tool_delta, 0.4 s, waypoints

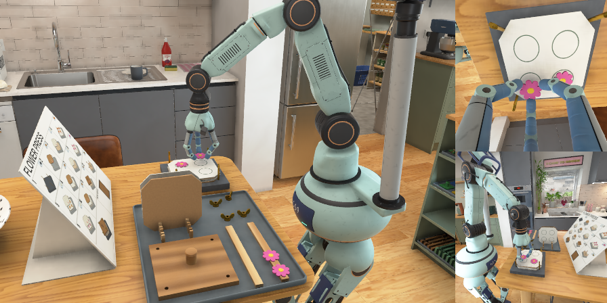R -78 520 1150, 1 100 1, -95 1 31, 33, tips 0 -25 146, 21 12 146, -21 12 146. Base. Camera 1545, 1 40 91, 100 -2 0

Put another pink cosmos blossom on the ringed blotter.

R500500516500500500486t500501499i499499499m500500500 B500500500
